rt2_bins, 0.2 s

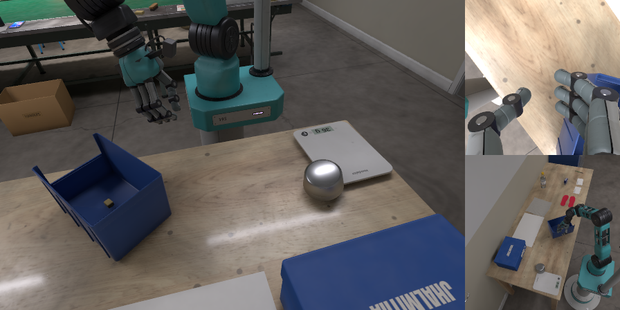R 381 -153 1068, 22 34 -91, 84 -54 0, 24, tips 0 -20 122, 19 19 123, 0 19 123, -19 19 123. Camera 869 -121 1360, -74 13 -66, 22 97 -5

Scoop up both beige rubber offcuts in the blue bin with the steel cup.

0 136 152 126 112 137 145 142 128 122 128 128 133 128 128 134 128 128 133 128
